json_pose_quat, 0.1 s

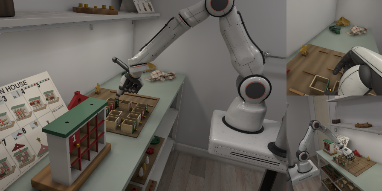R 694 -107 954, 46 3 -89, 3 -100 -1, 33, tips 21 29 176, 21 104 178, 9 62 105, -14 57 94, -30 55 85. Base. Camera 232 948 1427, 27 -88 -38, -94 -32 7
{"arm": {"position": [0.694, -0.107, 0.954], "rotation": [0.010, -0.972, -0.015, -0.235], "gripper": 0.033, "thumb": [0.021, 0.029, 0.176], "index": [0.021, 0.104, 0.178], "middle": [0.009, 0.062, 0.105], "ring": [-0.014, 0.057, 0.094], "little": [-0.030, 0.055, 0.085]}, "base": [0.000, 0.000, 0.000]}

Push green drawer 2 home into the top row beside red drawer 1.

{"arm": {"position": [0.695, -0.108, 0.952], "rotation": [0.005, -0.971, -0.014, -0.238], "gripper": 0.032, "thumb": [0.021, 0.028, 0.177], "ring": [-0.014, 0.057, 0.093], "little": [-0.030, 0.055, 0.084]}}
